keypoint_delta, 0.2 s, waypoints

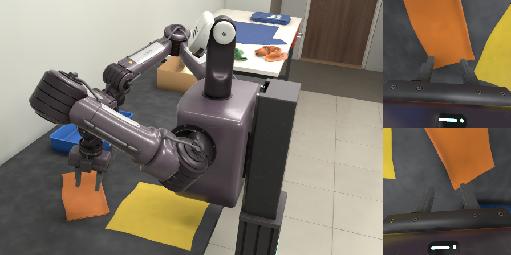R -254 754 1252, -13 99 -5, -99 -13 9, 49. L -270 753 1068, -12 99 6, 99 13 -9, 49. Base. Camera 845, 3 45 89, 100 -6 0

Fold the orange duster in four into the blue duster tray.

R498500489506498493508503511 L478501504508498495511502513 B500500500
